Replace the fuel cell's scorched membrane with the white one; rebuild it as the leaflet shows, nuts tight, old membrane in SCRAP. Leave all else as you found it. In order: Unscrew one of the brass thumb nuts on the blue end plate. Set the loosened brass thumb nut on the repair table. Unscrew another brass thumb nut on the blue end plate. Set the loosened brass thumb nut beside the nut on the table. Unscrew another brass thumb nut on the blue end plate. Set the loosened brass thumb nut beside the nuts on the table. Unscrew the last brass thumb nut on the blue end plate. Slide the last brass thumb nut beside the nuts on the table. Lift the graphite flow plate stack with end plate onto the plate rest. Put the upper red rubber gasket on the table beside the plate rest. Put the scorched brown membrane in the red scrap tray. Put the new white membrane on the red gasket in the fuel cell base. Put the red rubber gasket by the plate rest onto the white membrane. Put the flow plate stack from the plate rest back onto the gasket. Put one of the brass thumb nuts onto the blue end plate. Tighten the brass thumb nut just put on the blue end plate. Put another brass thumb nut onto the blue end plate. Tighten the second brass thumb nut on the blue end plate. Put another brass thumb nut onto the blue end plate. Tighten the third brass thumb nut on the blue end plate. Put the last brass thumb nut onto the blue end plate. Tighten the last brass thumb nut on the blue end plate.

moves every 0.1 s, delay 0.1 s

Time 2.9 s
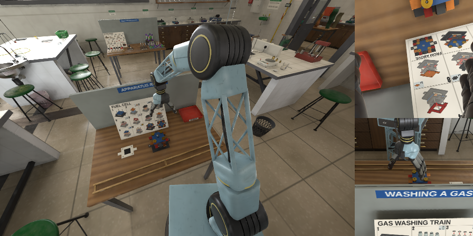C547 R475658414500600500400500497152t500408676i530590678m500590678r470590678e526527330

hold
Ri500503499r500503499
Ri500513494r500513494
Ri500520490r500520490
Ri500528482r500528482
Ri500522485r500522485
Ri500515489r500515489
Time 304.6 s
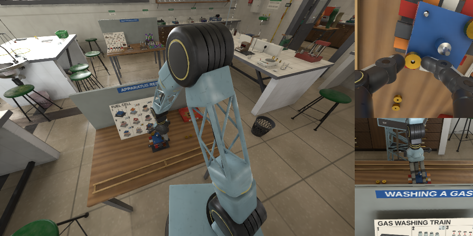C547 R475689378500600501446500584022t500475676i530624657m500520678r470625657e513526322

R500500500499551500500t500521491i500493506m500467483r500493506
R500500500500555500500t500522491i500493506m500466483r500492506
R500499499500554500500i500492506m500468484r500492506
R500499500500554500500t500520492i500492506m500469485r500492506
R500500500500554500500t500519492i500492506m500470486r500492505
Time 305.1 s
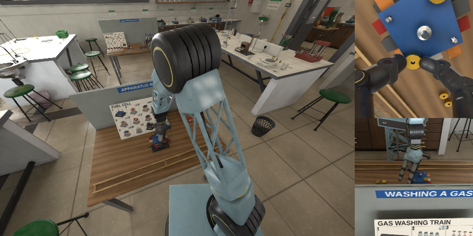C547 R476689378500600500528500596017t500477675i530617663m500518677r470616664e505526317

R500500500501554500500t500517493i500493505m500472487r500492505e476504484
R500499500501553500500t500508497i500499501m500486495r500499501
R500499500500552500500t500501500i500504497m500499500r500505497
R500500501500540500500t500499500m500500499r500506496
Rt500499500m500500499
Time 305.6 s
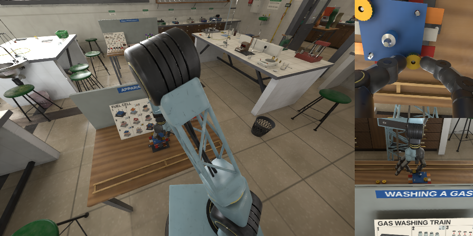C547 R476689378500600500596500529019t500477675i530611668m500519678r470610668e494528309

R501500500500492499500m500499499
R501500499500468499500t500499500m500500499
R500500500500453500500t500497500m500502500
R500500500500447500500
R500500500500446500500
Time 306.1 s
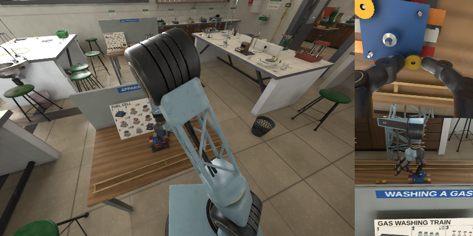C547 R476689378500600500586500550023t500474675i530614665m500521677r470614665e496528311

R500500499500446500500i500501499m500502500r500501499
R500499500500446500500i500505496m500502500r500505497
R500499500500447500500i500507494m500503500r500507494
R500500500500447500500t500502501i500509493m500498501r500509493
R500500500500446500500t500504501m500497501
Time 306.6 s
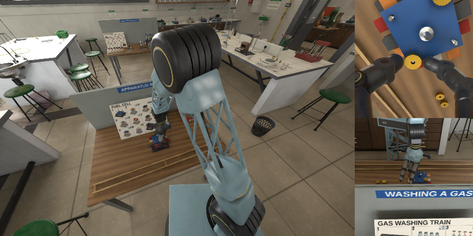C547 R475689378500600501503499600029t500472675i530618662m500524677r470620662e507526318

R500500500500456500500t500504500i500504497
R500500500499478500500t500501500m500499500
R500500500t500507497i500498502m500489496r500500499
Rt500515494i500493506m500477490r500496503
Rt500524490m500466483r500493506
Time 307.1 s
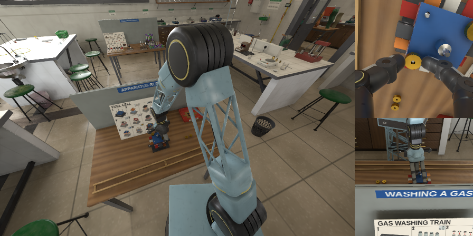C547 R475690378500600500445500584023t500475676i530625657m500522678r470624658e513526322

Rt500528488i500492506m500461479r500493506
R500499500500510500500t500528487i500492506m500461478r500494504
R501499500500531500500t500527488i500492506m500462479r500494504
R501500500500548500500t500525489i500492505m500463481r500495503
R500500500501554500500t500524489i500492505m500464481r500493504
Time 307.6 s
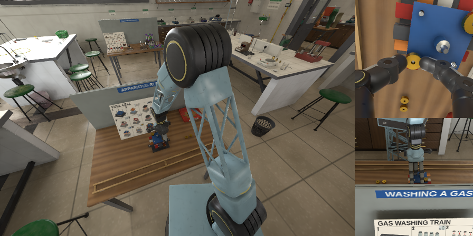C547 R475690378500600500464500593017t500478675i530613666m500518677r470611668e511526321

R500500500501554500500t500523490i500492505m500465482r500493504
R501501500500554500500t500522490i500492505m500466483r500493504e477503485
R501503500500554500500t500519492i500493504m500471486r500494503
R500506498500554500500t500511496m500477489r500495503
R500506498500553500500t500507498i500497501m500483493r500495502
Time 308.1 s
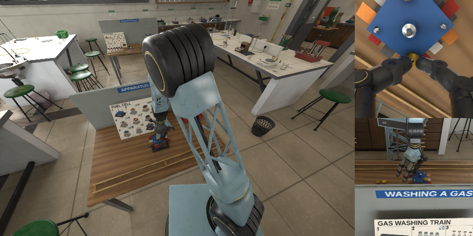C547 R476688378500600500559500581004t500485672i530601674m500513675r470602673e501526313

R499506499500552500500t500504499i500497501m500487495r500496502
R499506499500546499500i500499500m500488495r500498500
R499506499500527499500t500498501i500509495m500495498r500509495
R499507498499510499500t500490502i500517490m500507501r500519489
Rt500485504i500521486m500513503r500522487
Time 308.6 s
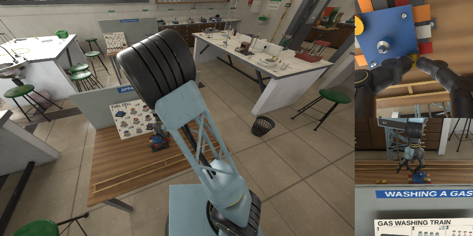C547 R476688379500600501599500512004t500486672i530599674m500514675r470598675e492528307

R499506498t500484504i500516489m500515503r500516489
R499506498500499500500t500481505i500513490m500516504r500511491
Rt500487503m500506501r500505496
R501499500t500497501m500501501
Rt500502500m500498500r500504496
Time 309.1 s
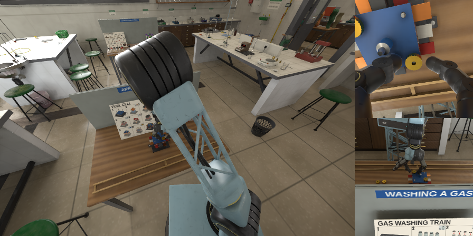C547 R476689378500600500599500510037t500468676i530623658m500529678r470621661e491529308

hold
R501496500
R501490500r500501499
R506487502500490500500
R515488505500476500500
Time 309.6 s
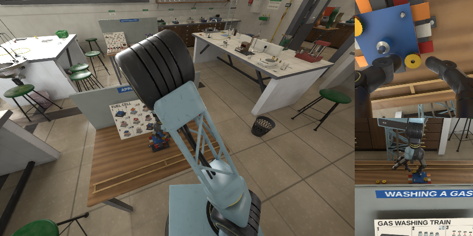C547 R476687378500600500599500511034t500470676i530624657m500528678r470625657e492528306

R527494511500467500500
R537500514500465500500
R541507515500466500500
R541511515500467500500
R540513516500467500500
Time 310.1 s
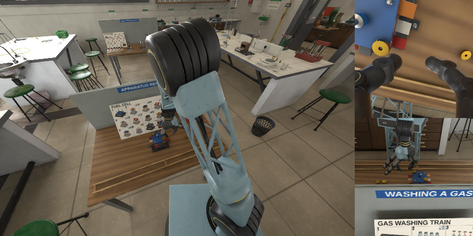C547 R491686383500600500579500562034t500470676i530624657m500528678r470625657e505525314

R540514515500467500500
R539516515500468500500
R538518514500468500500
R534519513501467500500
R530519511501466500500
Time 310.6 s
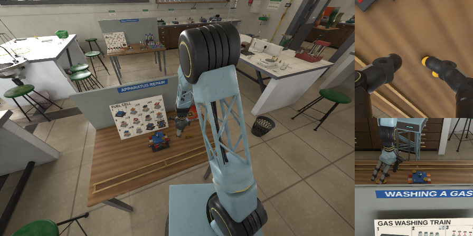C547 R511694391500600500529500596034t500470676i530624657m500528678r470625657e520528329

R522518508500466500500
R513515505500466500500
R506511502501473500500
R502505500501486500500
hold
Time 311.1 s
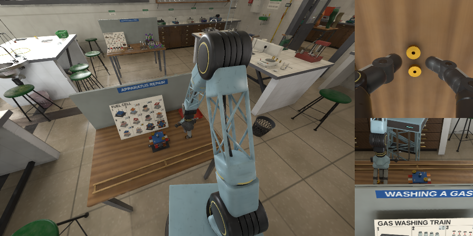C547 R521703395500600500469500595034t500470676i530624657m500528678r470625657e533532339

hold
hold
R501508500
R501516500
R500519500
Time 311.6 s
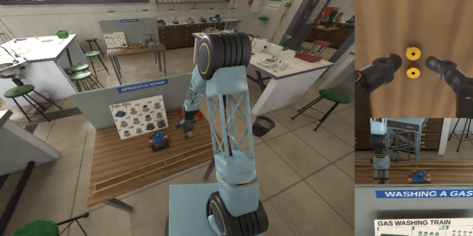C547 R521704395500600500466499594034t500470676i530624657m500528678r470625657e533533341

R500515500
R500510500
R500506500
R500503500
Rt500503500m500498500
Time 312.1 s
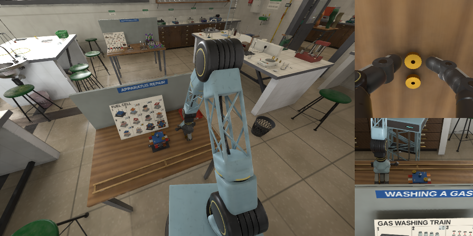C547 R521711395500600500466500594034t500470676i530624657m500528678r470625657e532538345

R500501500t500506500m500494500
Rt500509500m500491500
Rt500506500m500494500
Rt500506500m500494500
Rt500502499m500497499
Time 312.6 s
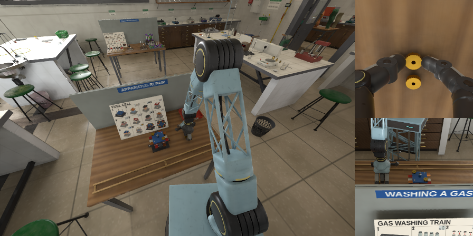C547 R521711395500600500466500594022t500476676i530624657m500521679r470625657e532538346

Rt500505498i500497502m500492497r500497503
Rt500507497i500493506m500488495r500493506
Rt500508497i500493506m500488495r500493506
R500498500t500509497i500492506m500488496r500492506
R500496500i500492506r500492506
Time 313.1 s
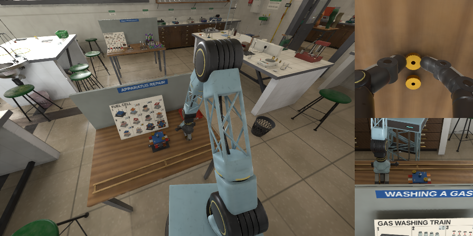C547 R521711395500600500466500594019t500477676i530618662m500519678r470619662e532538346

R501491500i500492506r500492506
R499487501500498500500i500492505r500492505
R493481504500486499500i500492505r500492505
R485476508500473499500i500492505r500492505
R474471513500467500500i500492505r500492505
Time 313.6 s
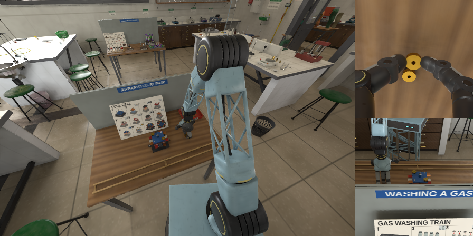C547 R519705396500600501453500588019t500477676i530606671m500520678r470607670e533535342

R465468515499466500500i500493504r500492505
R459469513499465500500
R456471509500465500500
R454475504500466500500
R451478500500466500500i500499500r500500499
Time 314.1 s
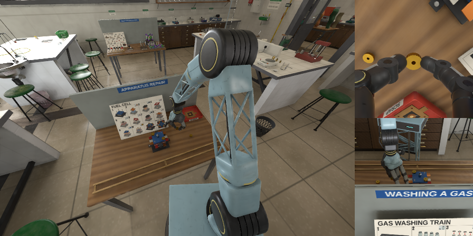C547 R499689403500600500409500542019t500477676i530599675m500520678r470598676e534530337

R449483494500466500500
R451487488500466500500
R457494484500466501500i500497501r500497501
R465501482500466501500e492504503
R478507486500467500500
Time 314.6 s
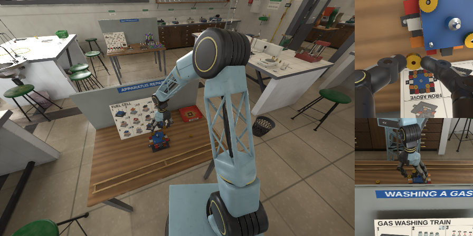C547 R475682397500600500402500480019t500477676i530596676m500520678r470597675e530531337

R487509491500469500500
R495506496500480501500
hold
hold
hold
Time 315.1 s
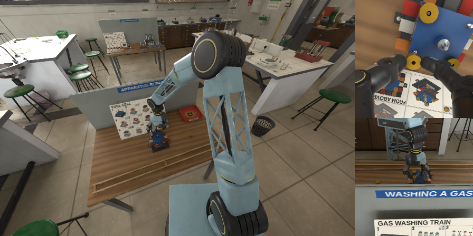C547 R469685394500600500416500446019t500477676i530595676m500520678r470595676e530533340

R500503499
R500506497
R499506497
R500505499
R500504500
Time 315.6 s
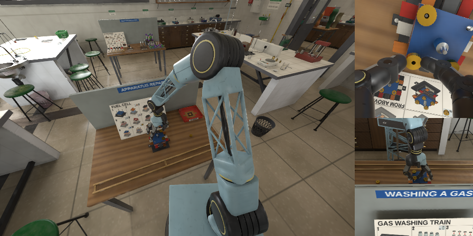C547 R469687393500600500416500446019t500477676i530595676m500520678r470595676e529534340

R500503500
R500503500
R500504500
hold
hold
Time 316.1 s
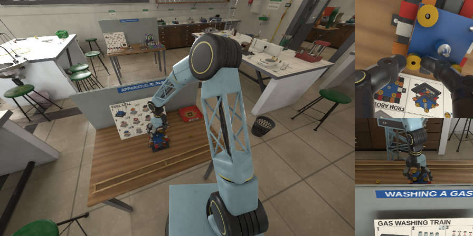C547 R469689393500600500416500446019t500477676i530595676m500519678r470595676e528535341

hold
hold
R500501500499521500500t500504499m500494498
R500501500499542500500t500499500m500499500
R500501500500551499500t500501500m500499500
R500501500500552499500t500501500
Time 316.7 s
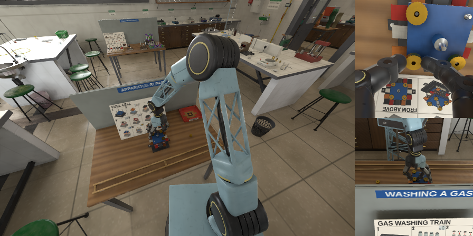C547 R469689393500600499404500473020t500477676i530595676m500520678r470595676e525534340

R500500500500552500500
R501500500500552500500
R501500500500552500500
R500500500500552500500m500498499
R501500500500551500500t500498499m500502499
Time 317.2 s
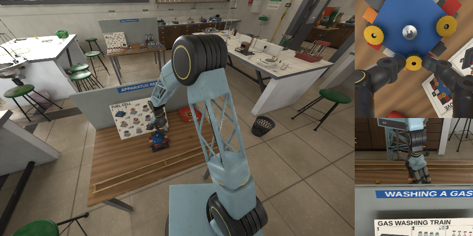C547 R469689393500600499424500565022t500476676i530595676m500521679r470595676e514532333

R501500500500551500500t500495499i500509496m500505499r500509496
R500500500500540499500t500494499i500519490m500505499r500517491
Ri500523486m500504500r500517490
R500500500501492500500t500499500i500518487m500502500r500516489
R501500500501468500500i500512490r500515489
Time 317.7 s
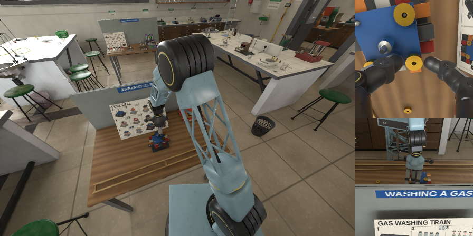C547 R469689393500600499487501599030t500472675i530608670m500526678r470606671e506532328

R500499500500453500500
R500499500500448500500i500505496m500499500r500507494
R500500500500448500500
R500500499500449500500
R500500500499449500500
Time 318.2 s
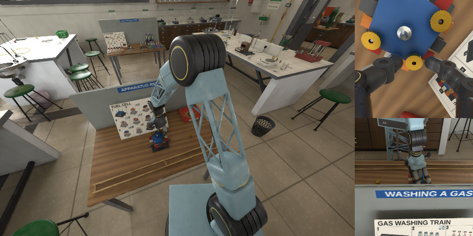C547 R469689393500600500421500561031t500472675i530625657m500526678r470623658e515532333

R501500500499449500500r500501499
R501500500500449500500t500501500m500499500
R500500500500449500500t500504500m500496500
R499500500500453500500
R500500500500471500500m500496500
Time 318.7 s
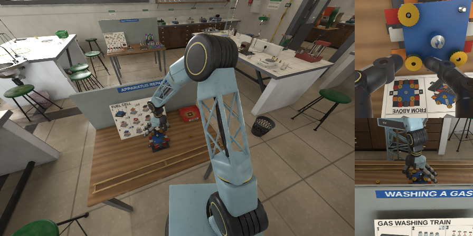C547 R469689393501600500405501470029t500473675i530625657m500525678r470624657e526534340

R500500499500494500500t500504500m500496500
R500500500500521500500t500503499m500495498r500499501
R500500500500542501500t500516494i500497503m500475489r500496504
R500500500500551501500t500528487i500493506m500459477r500493506
R500499500500552500500t500531485i500491508m500455474r500493506
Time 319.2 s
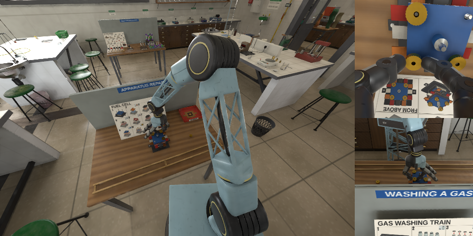C547 R469690393500600500403500474020t500476675i530624657m500520677r470624658e526534340

R500499500500551500500i500492506m500457475r500492506e476496485
R500499500500551500500t500528487i500492506m500459477r500492506
R501499500500551500500t500526488i500493505m500461479r500492506
R501499500500551500500t500525489i500499501m500463481r500493505
R501499500500551500500t500512496m500481493r500499501
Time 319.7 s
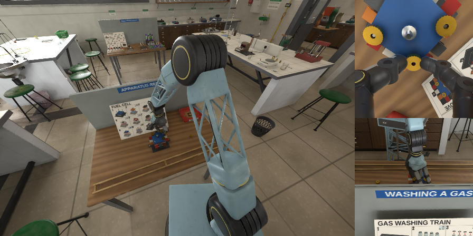C547 R469690393500600500424500565017t500478675i530609670m500519677r470612667e514532333

R501499500500551500500t500499500i500504497m500499500r500504497
R501499500500539499500m500500499
R501499500500519499500m500500499r500504497
R500500500500493500500t500500499m500499499
R500500499500467500500t500499500i500504497m500500499
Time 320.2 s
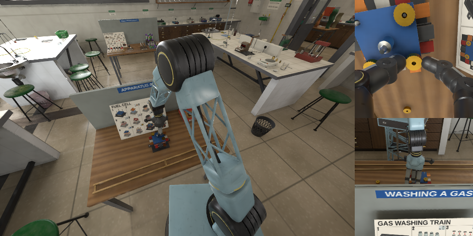C547 R470689394500600500488500599022t500476675i530608671m500521677r470614666e506532327

R501500500500452500500t500498500m500501500
R500499500500448500500t500498500
R500499500500449500500
R500500499500449500500
R500501499500449500500i500508495m500501500r500502498
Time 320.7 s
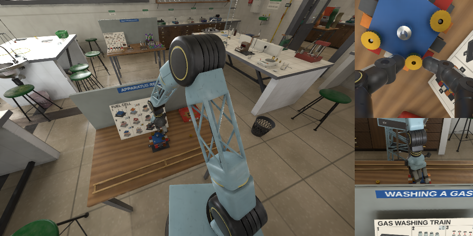C547 R469689393500600500421500561025t500474675i530607671m500523677r470614665e515532333

R500500500500449500500t500499501i500511492m500502501r500506495
R500500500499449500500i500516487m500500501r500510492
R500500500499449500500t500503501m500497501
R500500500500453500500i500508493m500496500
R500500500500471500500t500504500
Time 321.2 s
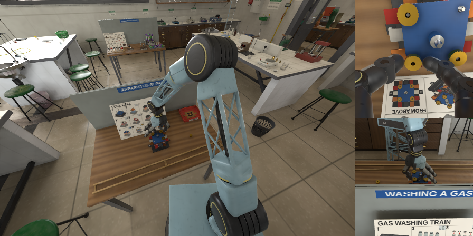C547 R469690393500600500405500470026t500473676i530621660m500523678r470623658e526534340

R500500500500494500500t500503499i500501499m500495498r500499500
R500500500500521500500t500512495i500495504m500480492r500496503
R500500500500541500500t500521491i500493506m500467484r500493506
R500500500500550500500t500523490i500492506m500464482r500492506
R501499500500552500500t500523490i500492506r500492506
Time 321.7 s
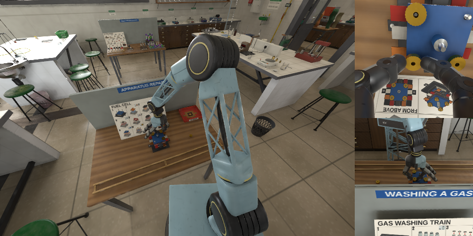C547 R469690393500600500403500474018t500477675i530621660m500519677r470621660e525534340

R501499500500552500500i500492506m500466483r500492506
R501499500500551500500t500521491i500492505m500467484r500492505
R501499500500551500500i500492505m500468484r500492505
R501499500500551500500t500520492i500492505m500469486r500493505
R501499500500551499500t500510497i500499501m500485495r500500501e476498484
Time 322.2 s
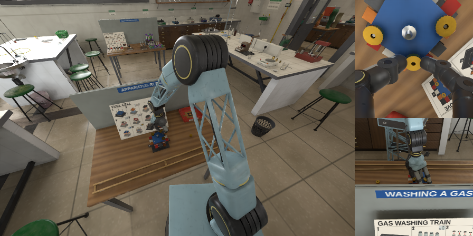C547 R469690393500600499424500565018t500478675i530609669m500519677r470609669e515533333

R501499500500551499500t500499500i500505497m500499500r500505497
R501499500500540500500m500500499
R501499499500519500500m500500499
R501499499500492500500t500500499m500500499
R500500500500467499500t500499500m500501500
